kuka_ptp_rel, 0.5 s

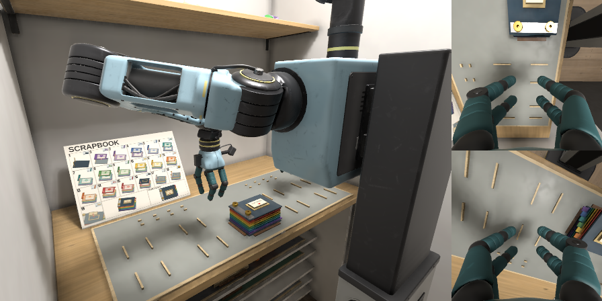R joints 40 63 -55 130 -113 94 126, 357 -224 142, 0 0 -100, -38 92 0, 32, tips 19 -24 131, 19 24 131, -19 24 131, -19 -24 131. L joints 110 54 -125 138 -96 69 -99, 320 170 170, 0 0 -100, -100 0 0, 32, tips 19 24 131, 19 -24 131, -19 -24 131, -19 24 131. Torso joints 746. Base. Camera -256 521 501, 78 -55 -29, -58 -81 -1

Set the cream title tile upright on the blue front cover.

END
